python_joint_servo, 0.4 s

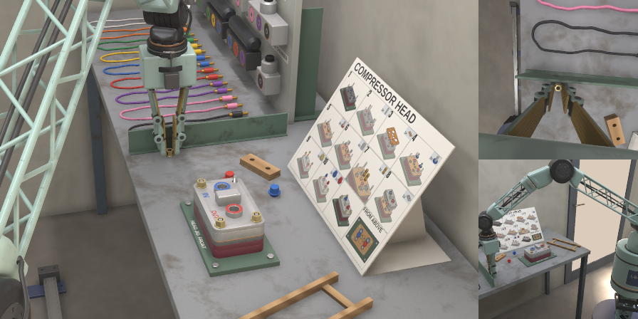R joints 67 57 72 0 52 -24, 399 -890 30, 0 0 -100, -69 -73 0, 18. Torso joints 99. Base. Camera -591 392 930, 45 -74 -50, -84 -54 3
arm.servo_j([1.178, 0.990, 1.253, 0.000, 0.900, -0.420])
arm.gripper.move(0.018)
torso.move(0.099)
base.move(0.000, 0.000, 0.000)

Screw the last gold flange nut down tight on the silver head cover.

arm.servo_j([1.190, 0.934, 1.287, 0.000, 0.920, -0.631])
arm.gripper.move(0.013)
